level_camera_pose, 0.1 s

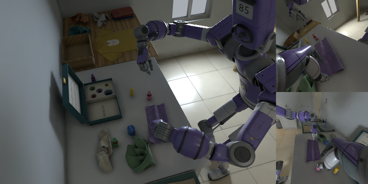R 33 778 912, 38 91 -19, -39 -3 -92, 11, tips 15 29 124, 15 65 125, 7 44 74, -10 40 66. L 70 921 574, 2 100 0, 19 0 -98, 34, tips 15 -13 125, 15 -81 125, 6 -44 74, -10 -40 66. Base. Camera 971, -3 72 69, 100 5 0
R508695478538591481461497408011t500500500i500500500m500500500r500500500 L518730393502600500519500402034t500500500i500500500m500500500r500500500 B500500500

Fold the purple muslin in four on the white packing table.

R509693482543587476451500413010 L518732394500600502508502400034r500501501
